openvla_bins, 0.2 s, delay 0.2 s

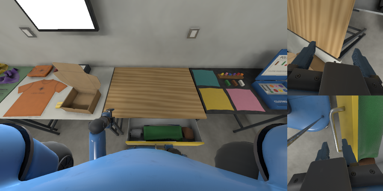R 171 419 725, 0 38 92, 0 -92 38, 34. L -233 155 705, 0 0 100, -1 100 0, 92. Base. Head 0 56. Camera 1601, 0 -56 -83

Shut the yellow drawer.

128 130 133 128 128 128 92 128 128 128 128 128 128 249 128 128 128 128 128
